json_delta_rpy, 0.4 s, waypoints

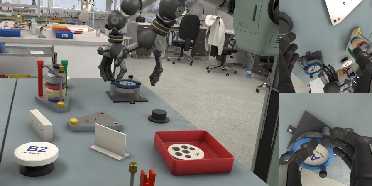R 661 -32 944, 1 0 -100, 76 -65 0, 30, tips 0 -25 145, 23 23 146, 0 23 147, -23 22 147. L 603 232 1035, 37 -22 -91, 93 2 37, 112, tips 0 66 145, 23 -64 147, 0 -64 147, -23 -64 146. Base. Camera 737 1217 1241, -15 -95 -27, -99 13 8

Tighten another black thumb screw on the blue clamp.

{"right": {"position": {"x": 0.9, "y": -0.8, "z": -1.0}, "rotation": {"roll": -0.1, "pitch": 0.1, "yaw": -13.7}, "grip": 0.03, "thumb": {"thumb_x": 0.0, "thumb_y": 8.6, "thumb_z": -1.0}, "index": {"index_x": 0.0, "index_y": -8.1, "index_z": 0.0}, "middle": {"middle_x": 0.0, "middle_y": -5.6, "middle_z": -0.9}, "ring": {"ring_x": 0.0, "ring_y": -8.3, "ring_z": 0.0}}, "left": {"position": {"x": -0.2, "y": 0.4, "z": 0.0}, "thumb": {"thumb_x": 0.0, "thumb_y": -0.1, "thumb_z": 0.0}, "index": {"index_x": 0.0, "index_y": -0.4, "index_z": 0.0}, "middle": {"middle_x": 0.0, "middle_y": -0.8, "middle_z": 0.0}, "ring": {"ring_x": 0.0, "ring_y": -0.1, "ring_z": -0.1}}}
